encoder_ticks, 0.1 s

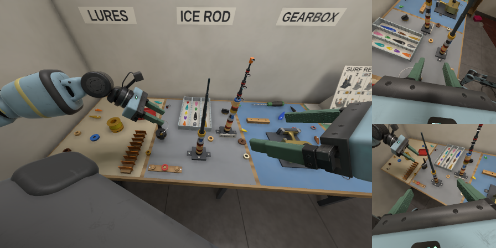R joints 119 47 -60 136 85 -67 33, 414 -51 332, 38 68 -63, 87 -49 0, 110. L joints 88 83 -57 124 108 -48 -28, 470 270 191, 38 -65 -66, -87 -49 -1, 47. Torso joints 363. Base. Head 26 46. Camera 202 35 506, 63 30 -72, 44 -90 0
3401,2579,1369,3591,3011,1290,2420,110,3052,2991,1398,3457,3278,1503,1725,47,363,0,0,2048,2343,2570

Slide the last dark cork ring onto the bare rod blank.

3402,2579,1368,3591,3011,1289,2420,110,3044,3061,1399,3497,3221,1520,1830,47,363,0,0,2048,2343,2569
